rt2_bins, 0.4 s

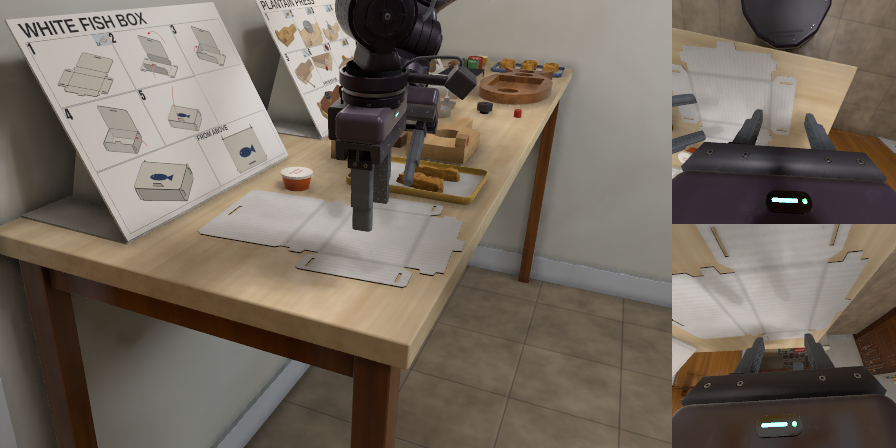R 415 -112 80, 9 64 -77, -99 14 0, 58. L 411 37 90, -2 -9 -100, 13 99 -9, 60. Base. Camera 337 664 342, 16 -90 -40, -98 -19 2

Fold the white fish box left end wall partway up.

0 128 129 106 128 128 128 121 128 128 105 128 128 128 115 128 128 128
